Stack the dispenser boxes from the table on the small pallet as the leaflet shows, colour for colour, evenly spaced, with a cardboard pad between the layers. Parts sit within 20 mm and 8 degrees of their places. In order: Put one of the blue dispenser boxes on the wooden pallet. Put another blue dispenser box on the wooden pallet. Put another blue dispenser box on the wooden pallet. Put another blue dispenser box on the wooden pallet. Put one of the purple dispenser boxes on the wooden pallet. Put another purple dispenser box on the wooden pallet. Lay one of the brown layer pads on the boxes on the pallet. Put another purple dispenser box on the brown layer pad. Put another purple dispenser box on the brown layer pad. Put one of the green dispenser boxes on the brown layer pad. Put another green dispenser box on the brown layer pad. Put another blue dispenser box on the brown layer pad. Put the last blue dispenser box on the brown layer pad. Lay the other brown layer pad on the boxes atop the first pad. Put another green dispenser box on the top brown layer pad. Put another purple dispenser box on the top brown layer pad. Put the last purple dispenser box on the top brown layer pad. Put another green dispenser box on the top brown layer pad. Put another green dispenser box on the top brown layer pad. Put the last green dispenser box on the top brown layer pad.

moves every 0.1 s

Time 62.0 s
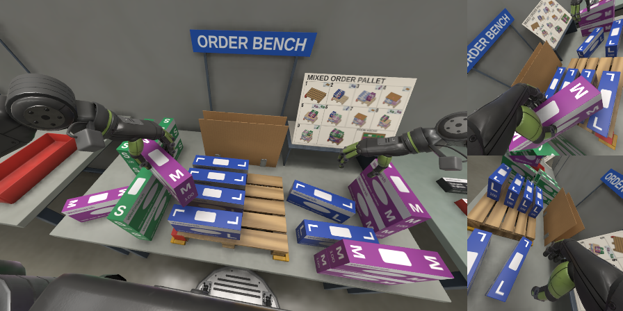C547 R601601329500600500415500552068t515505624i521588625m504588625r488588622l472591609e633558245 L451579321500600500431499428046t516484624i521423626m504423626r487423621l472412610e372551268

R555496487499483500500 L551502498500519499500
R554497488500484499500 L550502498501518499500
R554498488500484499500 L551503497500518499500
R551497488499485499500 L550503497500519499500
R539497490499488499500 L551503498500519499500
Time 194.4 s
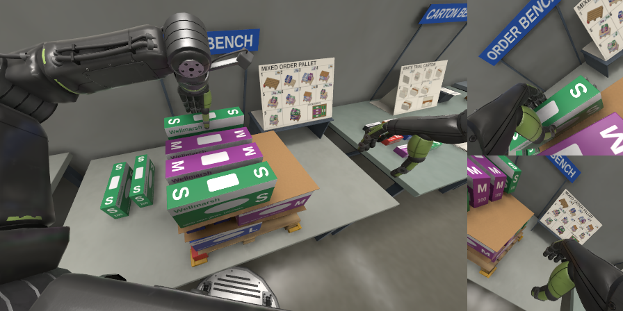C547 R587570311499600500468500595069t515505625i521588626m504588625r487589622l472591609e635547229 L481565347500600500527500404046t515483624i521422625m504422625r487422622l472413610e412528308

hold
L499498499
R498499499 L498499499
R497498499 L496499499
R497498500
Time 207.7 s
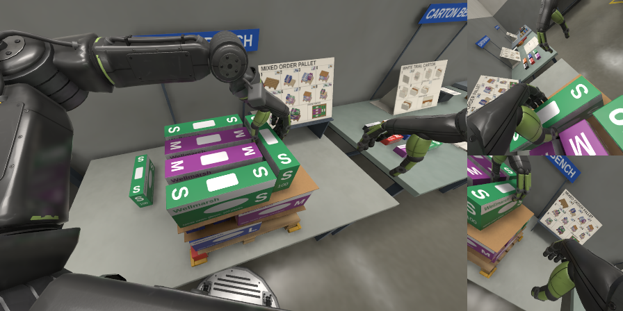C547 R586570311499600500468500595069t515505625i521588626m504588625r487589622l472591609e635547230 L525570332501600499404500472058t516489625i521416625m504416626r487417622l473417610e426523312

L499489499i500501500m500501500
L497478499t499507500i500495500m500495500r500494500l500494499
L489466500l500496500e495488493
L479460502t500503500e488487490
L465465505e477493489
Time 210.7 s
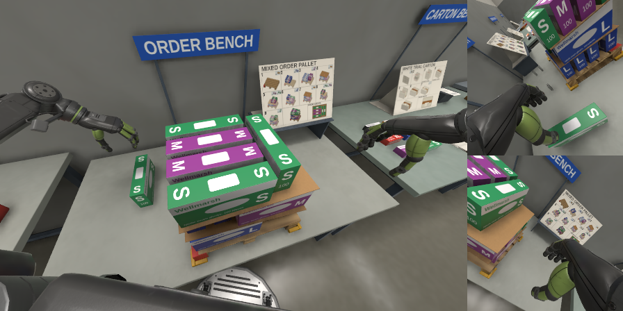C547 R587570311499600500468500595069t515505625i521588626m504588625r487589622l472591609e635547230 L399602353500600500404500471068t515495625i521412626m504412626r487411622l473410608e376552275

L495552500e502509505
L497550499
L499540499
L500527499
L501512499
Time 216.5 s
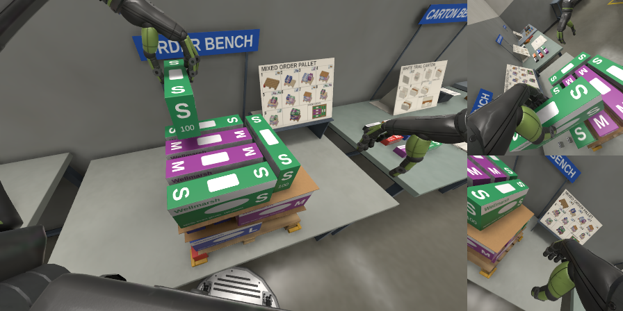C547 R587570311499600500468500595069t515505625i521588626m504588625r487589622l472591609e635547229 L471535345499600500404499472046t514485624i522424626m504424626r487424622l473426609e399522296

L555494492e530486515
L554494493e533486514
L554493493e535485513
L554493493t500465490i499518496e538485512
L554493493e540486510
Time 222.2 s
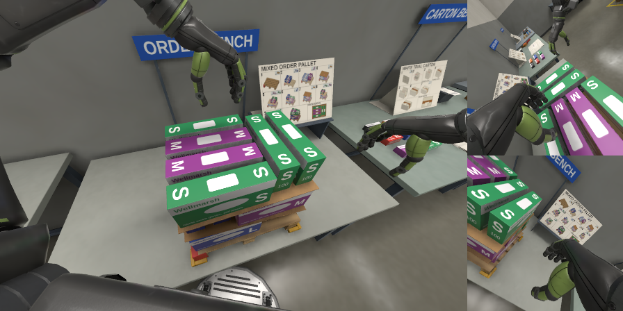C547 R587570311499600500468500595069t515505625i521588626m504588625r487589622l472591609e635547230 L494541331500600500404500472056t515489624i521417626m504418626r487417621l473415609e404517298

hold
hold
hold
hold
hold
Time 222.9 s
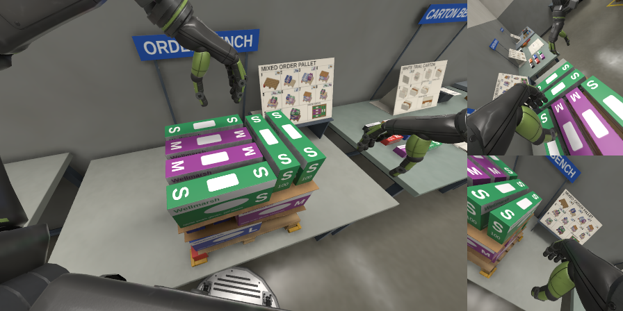C547 R587570311499600500468500595069t515505625i521588626m504588625r487589622l472591609e635547230 L494541331500600500404500472056t515489624i521417626m504418626r487417621l473415609e404517298

done
